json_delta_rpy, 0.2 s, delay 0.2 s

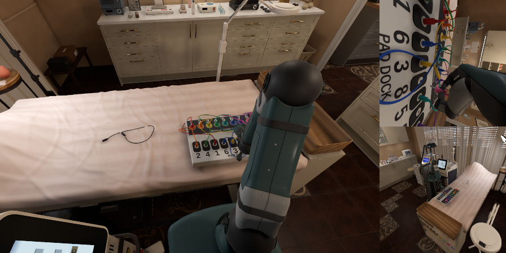R 484 -252 115, 23 -73 -65, 95 30 0, 1, tips 17 34 107, 19 54 109, 7 45 63. Base. Head -12 49. Camera 16 156 798, 64 -14 -75, -21 -98 0

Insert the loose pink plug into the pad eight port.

{"arm": {"position": {"x": 0.0, "y": 0.4, "z": -0.8}, "thumb": {"thumb_x": -1.0, "thumb_y": -4.9, "thumb_z": 3.5}, "index": {"index_x": -1.0, "index_y": 3.6, "index_z": 4.0}}}
